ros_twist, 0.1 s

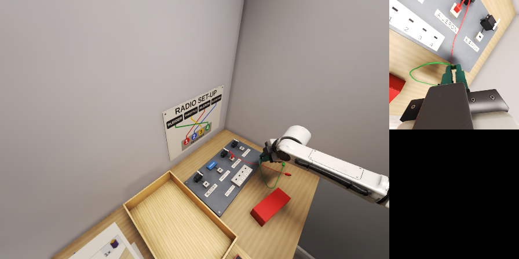R 607 -452 97, 35 -20 -92, 67 -63 39, 12. Base. Head -45 38. Camera 504 134 654, 56 -55 -61, -70 -71 0

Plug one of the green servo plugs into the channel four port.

twist: {linear: {x: 0.049, y: 0.099, z: 0.015}, angular: {x: 0.84, y: -0.52, z: -0.94}}
gripper: {position: 0.000}
cmd_vel: {linear: {x: 0.000, y: 0.000}, angular: {z: 0.00}}
head: {pan: 0.00, tilt: 0.00}
